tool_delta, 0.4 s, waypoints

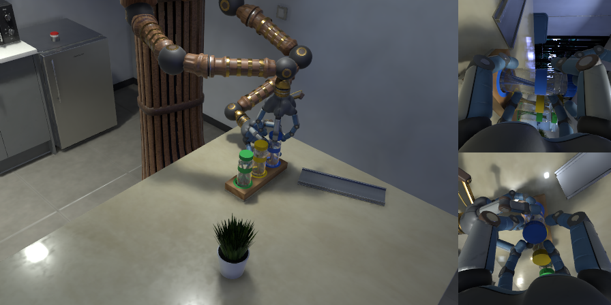R 243 935 1449, 0 100 0, -17 0 -99, 67, tips 0 -43 179, 43 -1 179, 0 43 179, -43 0 179. L 239 1016 1456, 58 13 -80, 63 -70 34, 96, tips 0 58 179, 58 0 178, -1 -58 179, -58 0 179. Base. Camera 1123, 3 58 81, 100 -6 0

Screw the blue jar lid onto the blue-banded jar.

R500500501500500413501t500500500i500500500m500500500r500500500 L500499500500500500501t500500500i500501500m500500500r499500500 B500500500
